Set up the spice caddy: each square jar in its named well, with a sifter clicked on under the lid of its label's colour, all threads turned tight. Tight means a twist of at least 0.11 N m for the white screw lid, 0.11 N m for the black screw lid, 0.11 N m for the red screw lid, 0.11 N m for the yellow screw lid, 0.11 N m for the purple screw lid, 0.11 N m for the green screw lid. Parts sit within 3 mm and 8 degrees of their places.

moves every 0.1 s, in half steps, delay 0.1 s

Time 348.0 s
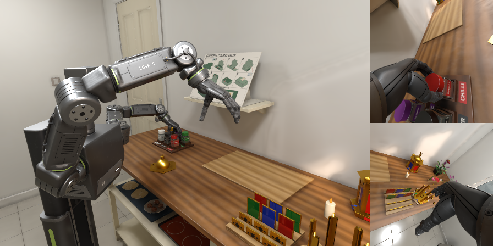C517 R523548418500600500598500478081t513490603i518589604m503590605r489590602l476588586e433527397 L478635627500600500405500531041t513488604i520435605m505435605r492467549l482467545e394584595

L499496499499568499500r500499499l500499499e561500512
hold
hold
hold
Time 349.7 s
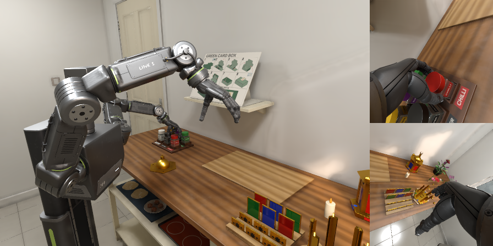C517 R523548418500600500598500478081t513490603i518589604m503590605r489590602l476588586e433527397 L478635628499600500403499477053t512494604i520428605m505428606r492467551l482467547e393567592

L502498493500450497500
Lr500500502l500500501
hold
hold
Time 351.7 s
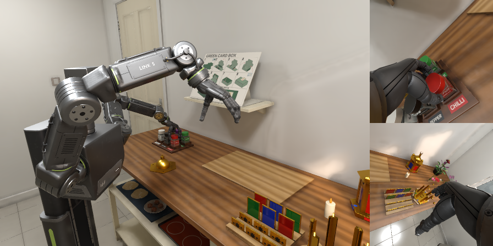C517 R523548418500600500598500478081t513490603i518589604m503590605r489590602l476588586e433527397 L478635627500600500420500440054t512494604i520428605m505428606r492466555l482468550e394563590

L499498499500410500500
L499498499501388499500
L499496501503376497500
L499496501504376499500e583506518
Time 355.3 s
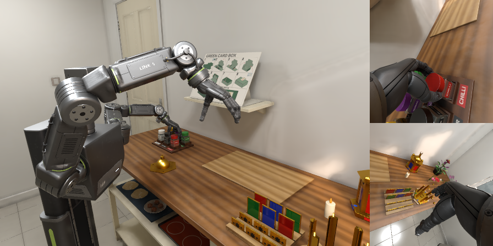C517 R523548418500600500598500478081t513490603i518589604m503590605r489590602l476588586e433527397 L478635628500600500400500506040t513488604i520435605m506435606r491465547l482466543e392581594

L499498499500554500500
L496498498500486500500
hold
L496496498
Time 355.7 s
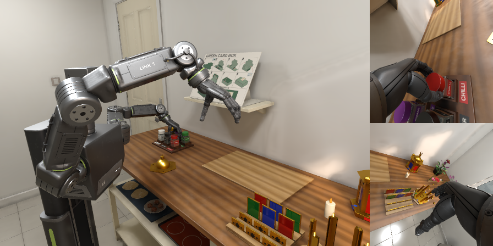C517 R523548418500600500598500478081t513490603i518589604m503590605r489590602l476588586e433527397 L479635628500600500402500519040t513488605i520435605m506436605r491464547l482466543e395585596

hold
hold
L499498499
hold
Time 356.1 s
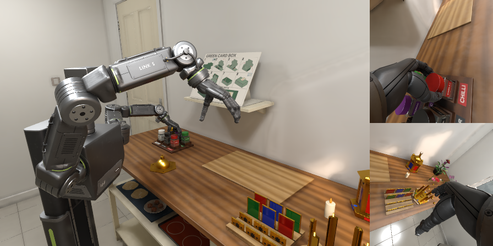C517 R523548418500600500598500478081t513490603i518589604m503590605r489590602l476588586e433527397 L478635628500600500401500510040t511488604i521435605m506435606r491464547l482466543e392583595

L497498497500506500500
L500498497500518500500t503478496m499511497r500499500l500499499
L500498497500532500500
L500498497500542500500
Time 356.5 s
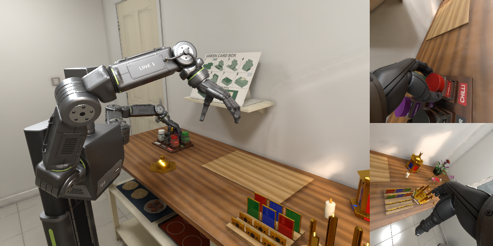C517 R523548418500600500598500478081t513490603i518589604m503590605r489590602l476588586e433527397 L478635628500600500401500516040t512488604i521435605m506435606r492464547l482465543e393583595

L499496499500550500500
L499496499500552500500
L499496499500550497500t496478495
L497498497500486500500
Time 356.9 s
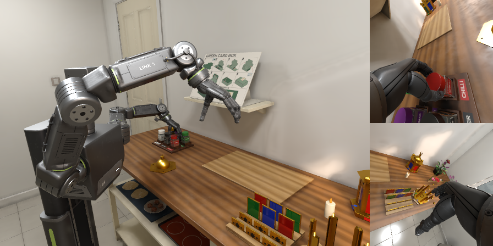C517 R523548418500600500598500478081t513490603i518589604m503590605r489590602l476588586e433527397 L479635628500600500409500542040t517488605i520435605m505437605r492464547l482465542e398587597

hold
Lt494477495m500509498
hold
hold
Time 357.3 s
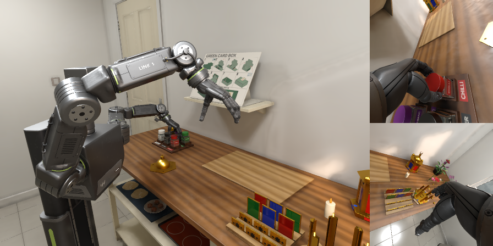C517 R523548418500600500598500478081t513490603i518589604m503590605r489590602l476588586e432527397 L479635627500600500406500533040t512488604i520435605m505435606r492464547l482465542e397586596

L499498499500512500500t500478495m500511497
L497498500500524500500
L497498500500534500500
L499498499500534500500
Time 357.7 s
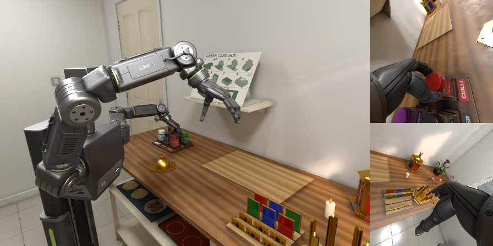C517 R523548418500600500598500478081t513490603i518589604m503590605r489590602l476588586e433527397 L479635628500600500408500540040t514488604i520435605m505436605r492464547l482465542e397587597

L499498499501530499500
L496498498500494500500
Lt493478495i499512498m500509498
hold
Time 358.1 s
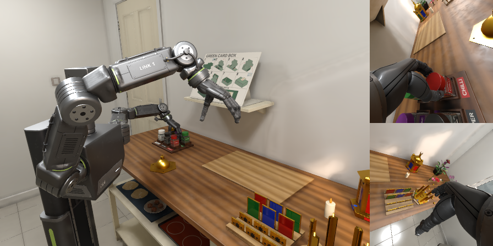C517 R523548418500600500598500478081t513490603i518589604m503590605r489590602l476588586e432527397 L479636628500600500412500547040t517488604i520435605m505437605r492464547l482465542e400588598

Lt493478495
hold
L499498499t496486498i500508499m500507499
L499496499t499497500i500502500m500502500
Lt500501500i500499500m500499500
Lt500501500i500498500m500498500
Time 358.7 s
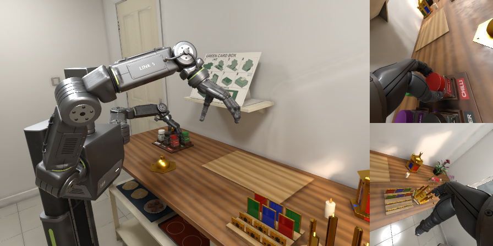C517 R523548418500600500598500478081t513490603i518589604m503590605r489590602l476588586e433527397 L479635628500600500410500543042t515489605i520434606m505436606r492464547l482465542e399588597

L497490500t500501500i500498500m500498500
L497472497500498500500t500502500i500498500m500498500
L497452497500496500500t499506500i500494500m500493500r500500501l500501501
L495444494500488500500t498510500i500489500m500488500r500500503l500502504
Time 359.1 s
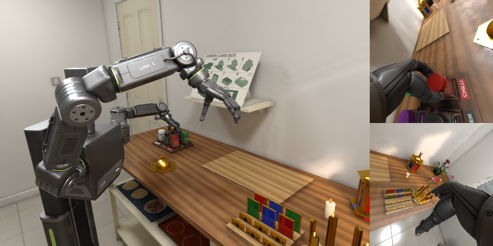C517 R523548418500600500598500478081t513490603i518589604m503590605r489590602l476588586e433527397 L479633628500600500410500543047t515491605i520431606m505433606r492464547l482465542e399587597

L493442490500478500500t498513500i500486500m500485500r500501503l500501503
L489446486500466500500i500491500r500502506l501501505
L488446481500458500500m501495499l500500503
L486448480501452499500r500500503
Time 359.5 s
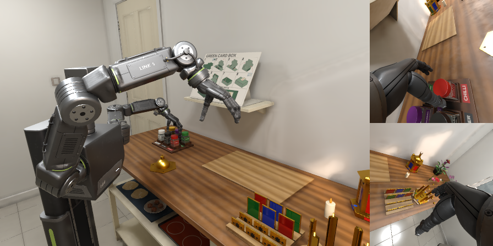C517 R523548418500600500598500478081t513490603i518589604m503590605r489590602l476588586e433527397 L478624626500600500405499531075t513504605i520417606m505417606r492465552l482467547e396584596

L486448480501452499500r500500502l500500501
L488450481500452497500
L489454483499454499500
L491462484499462499500l501500501
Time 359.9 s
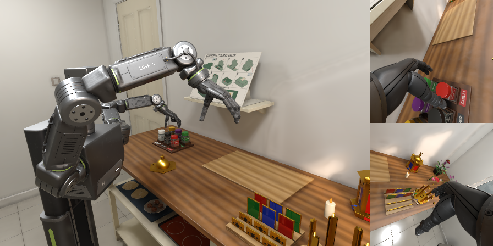C517 R523548418500600500598500478081t513490603i518589604m503590605r489590602l476588586e433527397 L476616623500600501400500503076t513505605i520417606m506417605r492466555l482467549e388577592

L490470487500470500500
L492478491500480500500
L495486494500486500500l500501501
hold
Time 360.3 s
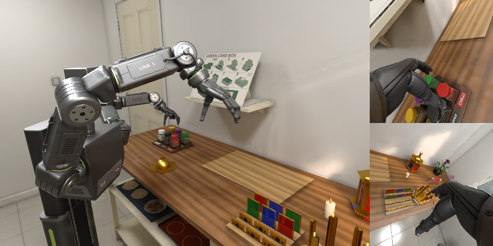C517 R523548418500600500598500478081t513490603i518589604m503590605r489590602l476588586e433527397 L475611621500600501401500486076t513505605i520417606m506417605r492466555l482467550e385571589

L497496497
hold
hold
hold
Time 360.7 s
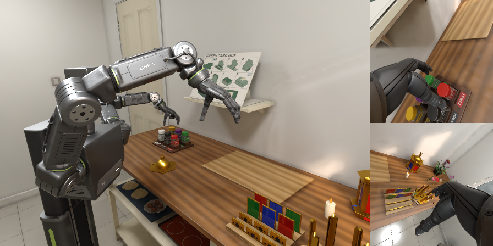C517 R523548418500600500598500478081t513490603i518589604m503590605r489590602l476588586e433527397 L475610621500600501401500484076t513505605i520417606m506417605r492466555l482468550e384569588

hold
hold
hold
hold
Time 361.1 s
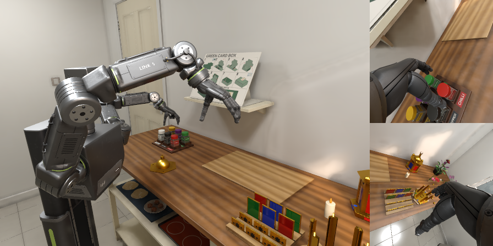C517 R523548418500600500598500478081t513490603i518589604m503590605r489590602l476588586e433527397 L475610621500600501401500484076t513505605i520417606m506417605r492466555l482468550e384569588

hold
hold
hold
hold
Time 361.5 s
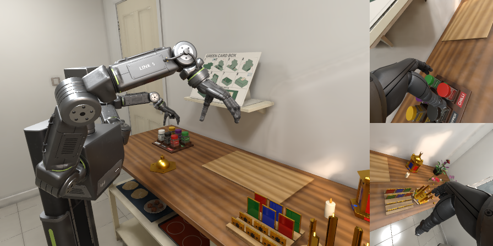C517 R523548418500600500598500478081t513490603i518589604m503590605r489590602l476588586e433527397 L475610621500600501401500484076t513505605i520417606m506417605r492466555l482468550e384569588

done
